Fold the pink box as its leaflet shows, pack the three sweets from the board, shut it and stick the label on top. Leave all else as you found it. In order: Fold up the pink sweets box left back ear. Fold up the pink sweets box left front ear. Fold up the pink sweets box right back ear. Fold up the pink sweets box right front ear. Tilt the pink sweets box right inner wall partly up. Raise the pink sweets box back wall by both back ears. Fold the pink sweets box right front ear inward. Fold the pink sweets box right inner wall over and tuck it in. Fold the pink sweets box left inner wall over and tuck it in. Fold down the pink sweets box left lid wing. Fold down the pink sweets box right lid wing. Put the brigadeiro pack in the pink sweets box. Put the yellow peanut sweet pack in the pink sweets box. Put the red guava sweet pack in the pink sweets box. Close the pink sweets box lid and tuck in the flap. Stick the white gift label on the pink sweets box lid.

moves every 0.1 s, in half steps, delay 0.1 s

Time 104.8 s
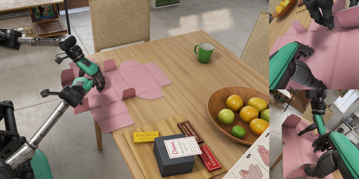C541 R451690461503594533507467594056t514511624i521582626m504582625r488583622l472585609e405684360 L455706491499600498408500539094t515508624i521398626m504399625r488398622l472401605e358671534

R482532549480500502500
R485542541482500501500
R488548534482500501500t501502500
R493540523487500501500
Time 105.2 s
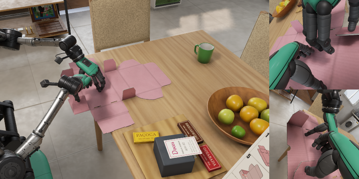C541 R447698469502598519507481598055t514512624i521582626m504582625r488583622l472585609e409685368 L455706491499600498408500539094t515508624i521398626m504399625r488398622l472401605e358671534

hold
R506492496t501501500
R512468481
R519456469
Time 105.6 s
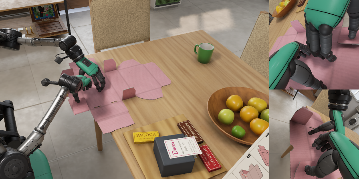C541 R448697469502599517507483598054t515513624i521582626m504582625r488583622l472585609e410685369 L455706491499600498408500539094t515508624i521398626m504399625r488398622l472401605e358671534

R523458460t501500500
R522448464t500499500e514488488
R514428478e526488505
R508434492t499499500 Lm500492499
